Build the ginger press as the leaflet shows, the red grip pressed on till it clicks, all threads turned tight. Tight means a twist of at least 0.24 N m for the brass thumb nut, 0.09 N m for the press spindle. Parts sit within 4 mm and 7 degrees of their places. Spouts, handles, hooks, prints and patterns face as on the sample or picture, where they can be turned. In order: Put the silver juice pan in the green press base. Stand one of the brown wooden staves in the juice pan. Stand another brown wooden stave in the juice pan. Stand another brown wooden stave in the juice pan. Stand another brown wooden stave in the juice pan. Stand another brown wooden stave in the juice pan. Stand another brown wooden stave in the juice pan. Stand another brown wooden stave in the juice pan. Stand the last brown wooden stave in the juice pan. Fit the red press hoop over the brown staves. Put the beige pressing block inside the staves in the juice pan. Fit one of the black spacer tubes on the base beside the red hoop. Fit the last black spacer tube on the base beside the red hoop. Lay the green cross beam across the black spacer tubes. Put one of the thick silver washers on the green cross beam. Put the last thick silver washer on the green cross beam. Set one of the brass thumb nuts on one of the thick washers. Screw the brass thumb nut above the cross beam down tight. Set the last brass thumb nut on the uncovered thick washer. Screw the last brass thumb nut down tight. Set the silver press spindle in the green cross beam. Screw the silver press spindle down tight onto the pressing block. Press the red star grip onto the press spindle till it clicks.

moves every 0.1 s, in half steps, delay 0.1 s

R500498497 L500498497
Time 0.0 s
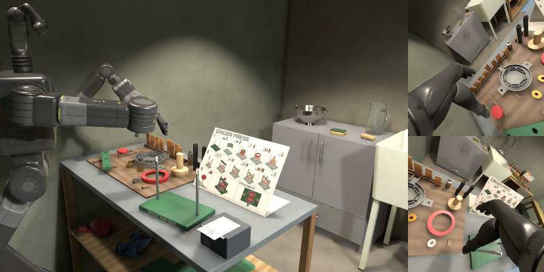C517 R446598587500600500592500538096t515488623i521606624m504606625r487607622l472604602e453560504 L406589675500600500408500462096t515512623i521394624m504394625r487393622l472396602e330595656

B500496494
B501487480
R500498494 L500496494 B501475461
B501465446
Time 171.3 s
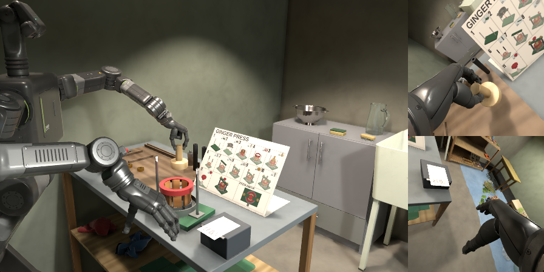C517 R471613426500600500600500496096t515488623i521606624m504606625r487607622l472604602e386552377 L475618607500600500415500448024t515474624i524437625m505434625r490460559l479460554e393546640

Re501496501 L504426377r500499499l500499498e567460448
L504430377e569458439
L504438374
L503458373t502473490r499499499l500499499
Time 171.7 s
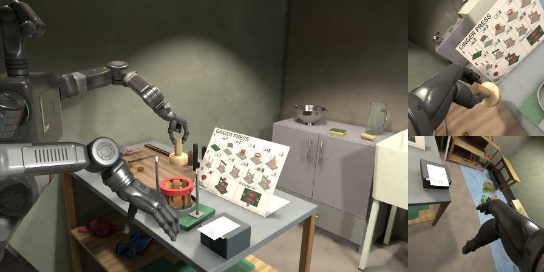C517 R471612425500600500600500496096t515488623i521606624m504606625r487607622l472604602e386552377 L476604582501600500415500448024t515474624i524436625m505434625r491459557l478459551e405538630

L504468368
L503480364e573484401
L503490367m501514494r500498499e567488392
L503494370e558492390
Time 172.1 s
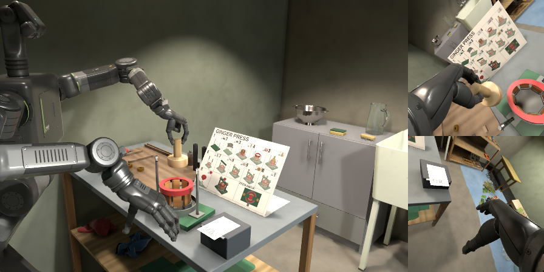C517 R471613425500600500600500496096t515488623i521606624m504606625r487607622l472604602e386551377 L477597553500600500415500448024t515474624i524436625m505434625r490458556l478458551e423533607

L502510391e546508403
L501524424e531516430
L498536459
L497532486
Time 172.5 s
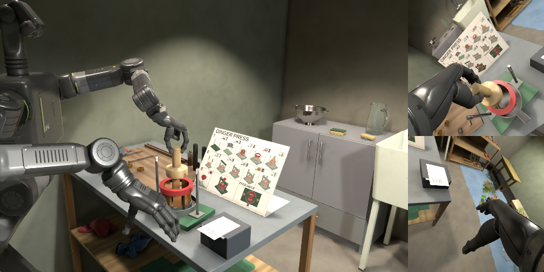C517 R471613425500600500600500496096t515488623i521606624m504606625r487607622l472604602e386552377 L478600533500600500415500448024t515474624i524436625m506434625r490457556l478458550e430535594

L497520500
hold
L499498501
hold
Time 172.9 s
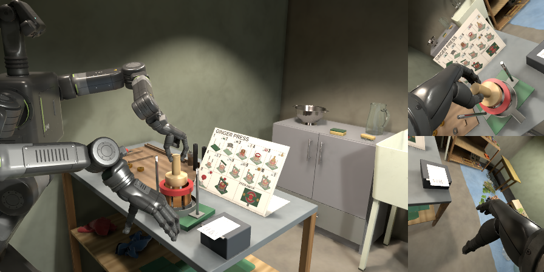C517 R471613426500600500600500496096t515488623i521606624m504606625r487607622l472604602e386552377 L478605532500600500415500448024t515474624i524436625m506434625r490457556l478458550e431538592

hold
hold
hold
L496496504
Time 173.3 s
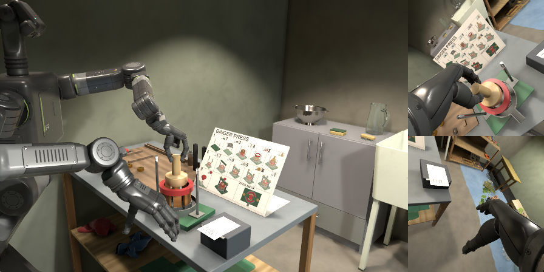C517 R471613425500600500600500496096t515488623i521606624m504606625r487607622l472604602e386551377 L478605531500600500415500448024t515474624i524436625m506434625r490457556l478458550e431538592

hold
hold
hold
L499500501
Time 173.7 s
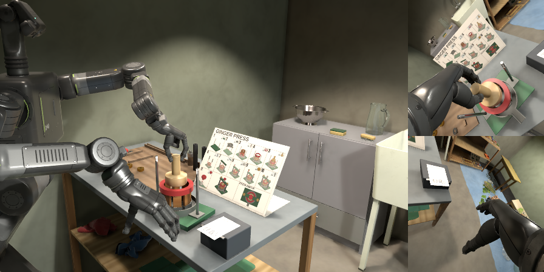C517 R471613425500600500600500496096t515488623i521606624m504606625r487607622l472604602e386551377 L478605532500600500415500448024t515474624i524436625m506434625r490457556l478458550e431538592

L499504501
L499516501501500501500
L499528501
L497544503
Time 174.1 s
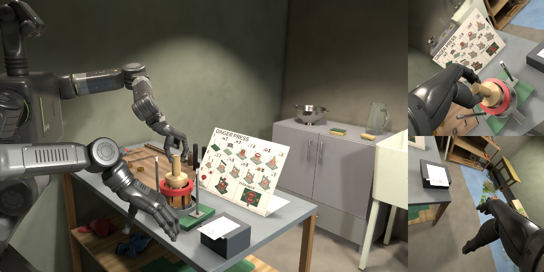C517 R471613425500600500600500496096t515488623i521606624m504606625r487607622l472604602e386551377 L478606532500600500415500448024t515474624i524436625m506434625r490457556l478458550e431539592

L497556503
L497566503e507536487
L499566501e505530486
L499556501e504530490
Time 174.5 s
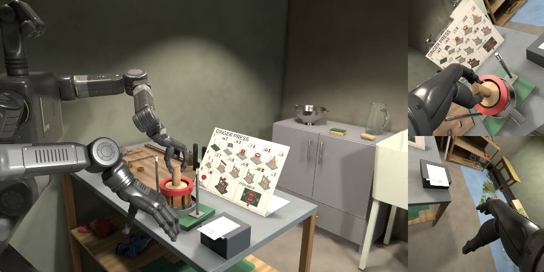C517 R471613425500600500600500496096t515488623i521606624m504606625r487607622l472604602e386552377 L478618532499600501415500448024t515474624i524436625m506434625r490457556l478458550e432545590

L499542501e503526491
L496530502
L497512503
L497504503
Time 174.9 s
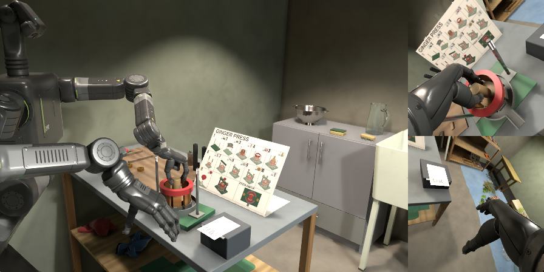C517 R471613425500600500600500496096t515488623i521606624m504606625r487607622l472604602e386552377 L478628532499600501415500448024t515474624i524436625m506434625r490457556l478458550e433551589

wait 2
L499498501t501486496i499507498m500507497
L499496501t500499500i500500501m500501500
Lt500501500i500499500m500499500
L499494501t500501500i500498500m500498500
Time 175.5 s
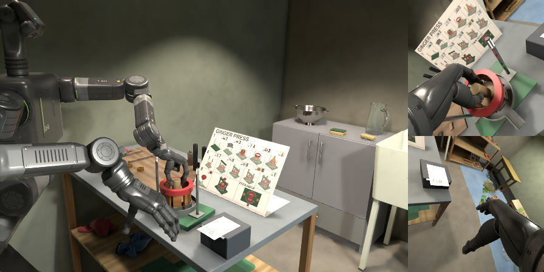C517 R471613425500600500600500496096t515488623i521606624m504606625r487607622l472604602e386552377 L478629532500600501415500448025t515475624i524436625m506434625r490457556l478458550e433551589

L499484501t500501500i500498500m500498500
L497468503t500502500i500497500m500497500
L497440506t500507500i500491500m500492500r500502504l500501503
L497418514t500509500i500490500m500491500e495450517
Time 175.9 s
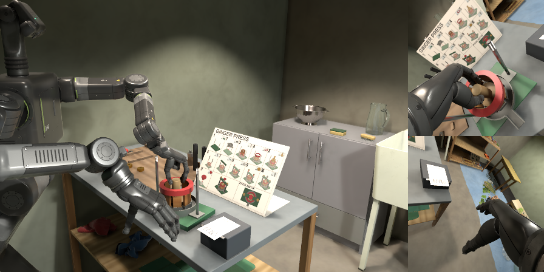C517 R471613425500600500600500496096t515488623i521606624m504606625r487607622l472604602e386552377 L478625532500600501415500448032t515478624i524433625m506431626r490457556l478458551e433548590

L494414541t500506500r500502507l501502506e483442541
L490426574500498500500t500502500i499496500r500500504l500501503
L487450609500496500500r500500504l501502504
L485464632t500499500r500500502l501501503e443478606
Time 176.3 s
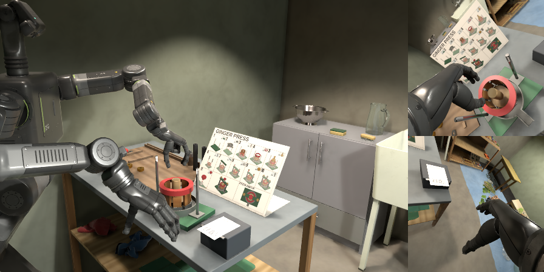C517 R471613425500600500600500496096t515488623i521606624m504606625r487607622l472604602e386552377 L477611539500600501415500447047t515485624i524424626m507423626r490459562l478460556e429540598

L485472643500496500500r500500502e429478612
L489476642r500500502l500500502e423486604
L506488636500496500500e427498588
L526504632r500501501l500500501e436508569
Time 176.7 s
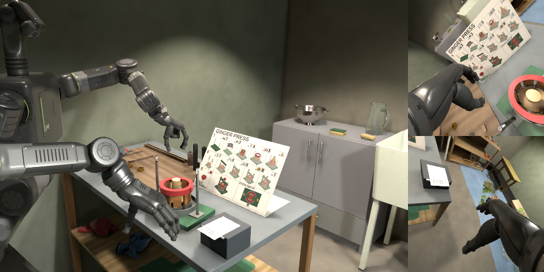C517 R471613426500600500600500496096t515488623i521606624m504606625r487607622l472604602e386552377 L475604566500600500416500445046t515484624i523423625m507422626r490459565l479461559e416536619

L551522626500496500500r500501501
L566534622
L576542620500498500500
L578542621500498500500e497526506
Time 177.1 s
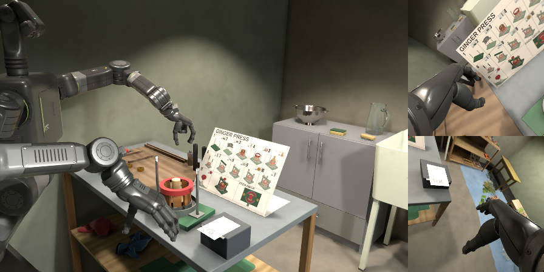C517 R471613425500600500600500496096t515488623i521606624m504606625r487607622l472604602e386552377 L483608591500600500417500444046t515484624i523423625m506422626r490460566l479461560e406539630

L576542617499496499500e510526496
L570538609e518524487
L554530582e519526485
L537520557
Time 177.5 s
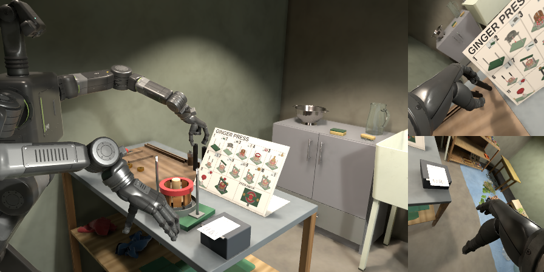C517 R471613425500600500600500496096t515488623i521606624m504606625r487607622l472604602e386551377 L498616614499600499419499442046t515484624i523423625m506422626r490460566l479461560e407545629

L519510526501498499500
hold
hold
L497498500
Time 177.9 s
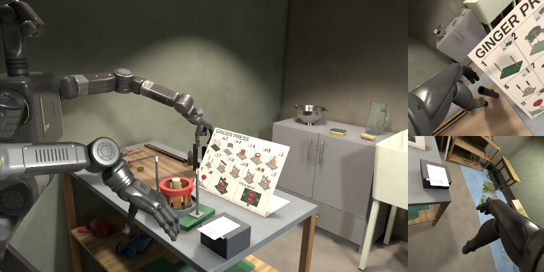C517 R471613425500600500600500496096t515488623i521606624m504606625r487607622l472604602e386551377 L503619622499600500419499441046t515484624i523423625m506422626r490460566l479461560e410548628

hold
L499504501t500499500i500501500m500501500
L499514501t500492499i500504500m500504499r500500499l500500499
L499528501t500498500i500502500m500503500r499500500l501500500
